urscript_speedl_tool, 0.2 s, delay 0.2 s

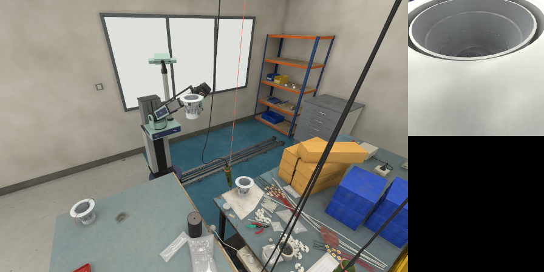R -81 474 1062, -37 41 -83, -91 0 41, 84. Base. Camera 1174, 0 53 85, 100 0 0

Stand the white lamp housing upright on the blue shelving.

speedl(in_tool([0.000, 0.000, 0.000, 0.00, 0.00, 0.00]), a=5)
rq_move(85)
set_base([0.016, 0.201, 0.24])
